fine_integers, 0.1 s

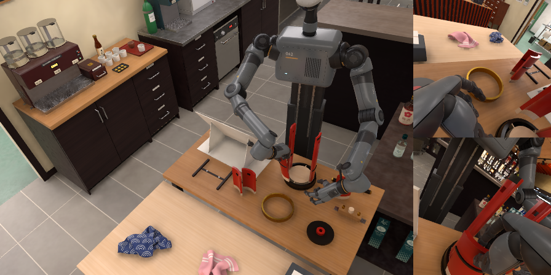R 473 9 198, -21 9 -97, -81 54 23, 4, tips 17 37 123, 24 58 125, 6 58 124, -14 43 56. L 530 183 115, -53 -60 -60, -85 43 31, 39, tips 17 -6 124, 27 -87 125, 6 -36 100, -16 -88 121. Base. Camera 1519 269 1361, -62 -39 -68, -44 89 -12
47293,867,19771,14214,-26234,-2757,424,1725,3708,12304,2448,5805,12479,560,5759,12443,-1358,4299,5626,53033,18332,11505,13008,-18036,2503,3926,1658,-577,12380,2723,-8702,12465,560,-3602,10044,-1624,-8766,12112,0,0,0

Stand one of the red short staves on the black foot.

46977,1372,19774,14318,-25843,-3380,0,2267,6624,10984,2348,3998,11679,560,4278,11645,-1349,4308,5628,53006,18352,11510,13008,-18038,2506,3922,1683,-507,12401,2738,-8743,12474,560,-3612,10057,-1622,-8770,12108,-4,-2,0
